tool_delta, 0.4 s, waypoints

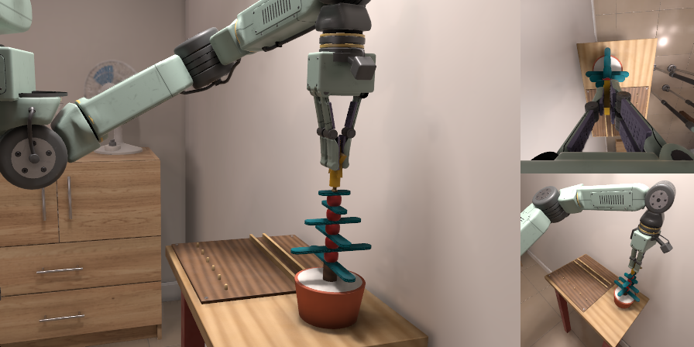R 115 109 748, 1 100 0, -97 1 -26, 7. Base. Camera 353, 0 18 98, 100 -3 0

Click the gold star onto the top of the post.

R500500504499501499493 B500499500
